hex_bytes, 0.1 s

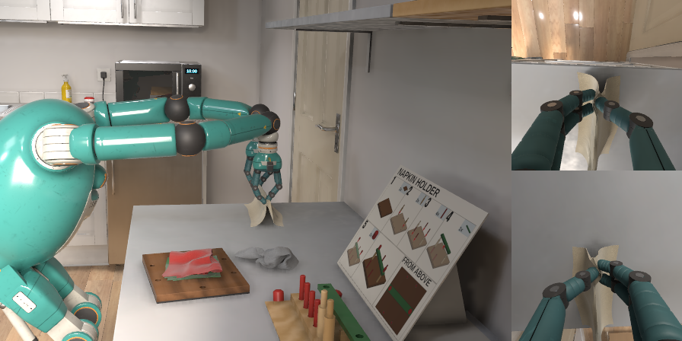R 46 475 1726, 0 100 0, -99 0 -15, 0, tips 0 -6 145, 12 8 147, -12 10 147. L 21 474 1922, 1 100 1, 99 -1 15, 0, tips 0 6 144, 12 -9 146, -12 -10 147. Base. Camera 559, 1 22 98, 100 -3 0

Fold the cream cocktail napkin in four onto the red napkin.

802866780800800800FFF8008008008008008008008008007FA79A77F800800800FFF800800800800800800800800800800800800
